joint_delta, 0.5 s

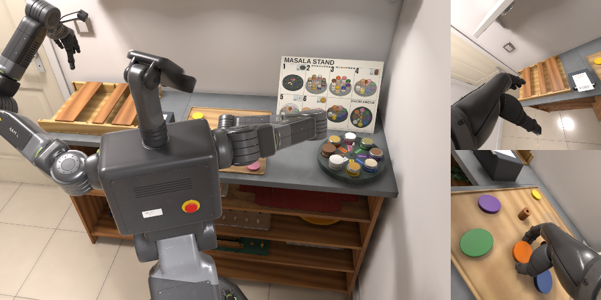R joints 58 60 -84 124 29 -66 72, 408 -217 20, -2 0 -100, 100 6 -2, 52, tips 15 13 124, 24 79 125, 6 81 125, -10 41 65, -22 40 59. L joints 112 45 -65 90 79 -102 41, 494 243 465, 0 0 -100, -100 2 0, 96, tips 15 12 123, 21 -106 124, 4 -106 125, -13 -107 122, -28 -104 102. Torso joints 342. Base. Camera -759 -54 1053, 74 -12 -66, -20 -98 -5

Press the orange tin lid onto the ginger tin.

R500500500499501500500480t502525495i499487498m500487497r500500498l501500498 B500500500
